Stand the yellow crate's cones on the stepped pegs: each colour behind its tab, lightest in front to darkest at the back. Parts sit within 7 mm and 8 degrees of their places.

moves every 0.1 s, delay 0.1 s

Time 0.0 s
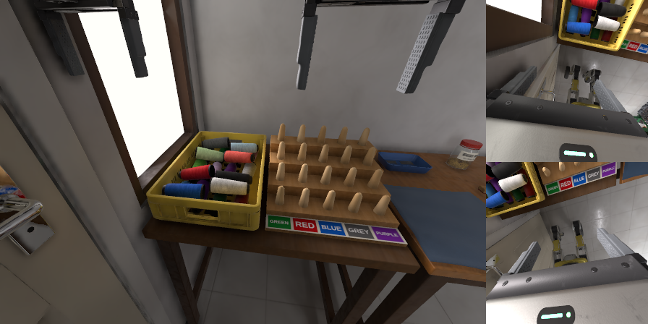C532 R535513311500600500599500483110e577473254 L447512333500600500599500483110e474473268 E510532

hold
R500498500 L500498500
R500494500e500494500 L500494500e500494500
R500488500e500487500 L500488500e500487500
R500482500e500482500 L500482500e500482500
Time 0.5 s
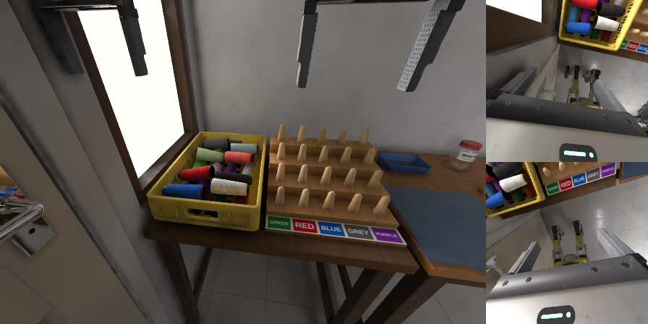C532 R535513311500600500599500483110e577474254 L447512333500600500599500483110e473473267 E510532

R500477500e499480500 L500477500e499480500
R500476500e499479500 L500476500e499479501
R500477500e500479500 L500477500e500479500
R500479500e500479500 L500479500e500479500
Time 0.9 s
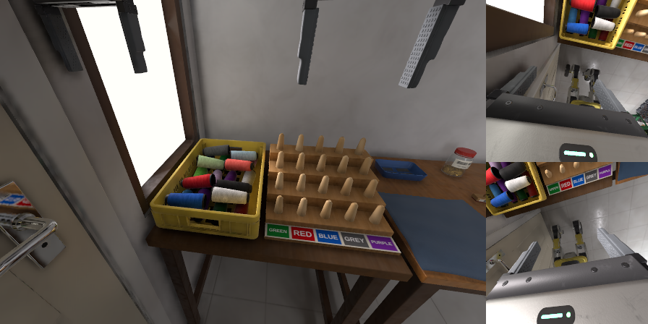C532 R535511311500600500599500483110e577474254 L447510333500600500599500483110e473474268 E510532

R500480500e500480500 L500480500e500480500
R500480500e500480500 L500480500e500480500
R500480500e500480500 L500480500e500480500
R500480500e500480500 L500480500e500480500
